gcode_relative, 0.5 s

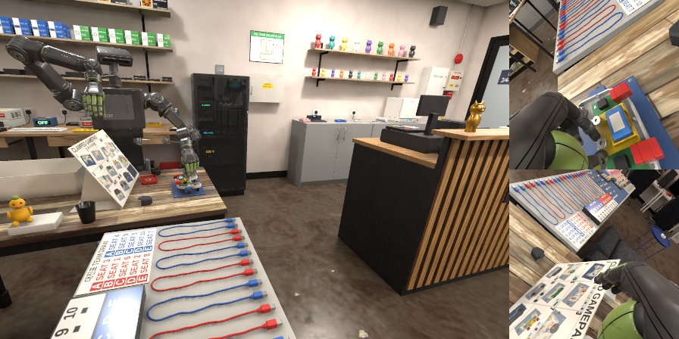R 424 -44 1106, 0 0 -100, 100 0 0, 96, tips 15 -12 123, 21 106 124, 4 106 125, -13 107 122, -28 104 102. L 562 314 805, -1 0 -100, -100 -9 1, 4, tips 16 -34 123, 16 -62 125, 7 -44 71, -9 -40 63, -22 -39 57. Base. Camera 1747 137 1244, -86 40 -32, 41 91 4

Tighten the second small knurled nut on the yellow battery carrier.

T1 G91 G1 X0.6 Y0.6 Z-0.2
T2 G91 G1 X1.6 Y-1.8 Z-0.5 A-0.2 B0.0 C-10.0 S0.4
T2 M100 (thumb) 4.9 -32.5 -18.2
T2 M100 (index) 6.3 31.2 -19.0
T2 M100 (middle) 0.1 0.1 -6.0
T2 M100 (ring) -0.3 -0.1 -4.9
T2 M100 (little) 0.3 0.1 -3.7
